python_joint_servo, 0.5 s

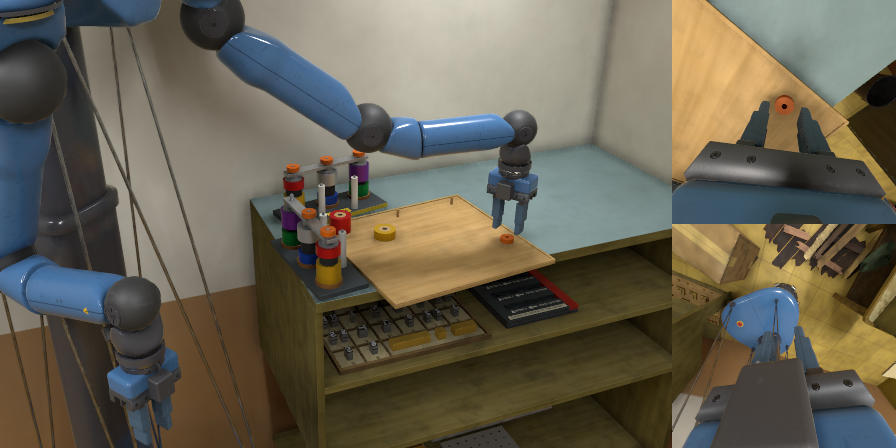R joints 8 -31 135 0 -104 0, 240 -239 17, 0 0 -100, -15 -99 0, 30. L joints 38 45 47 0 -92 -137, 554 586 52, 0 1 -100, 99 -16 -1, 40. Torso joints 727. Base. Camera 894 -887 808, -41 79 -46, 89 46 -1
right.servo_j([0.146, -0.545, 2.355, 0.002, -1.810, 0.005])
right.gripper.move(0.030)
left.servo_j([0.660, 0.789, 0.817, -0.007, -1.606, -2.394])
left.gripper.move(0.040)
torso.move(0.727)
base.move(0.000, 0.000, 0.000)

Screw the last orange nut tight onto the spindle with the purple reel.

left.servo_j([0.661, 0.788, 0.812, -0.007, -1.600, -2.289])
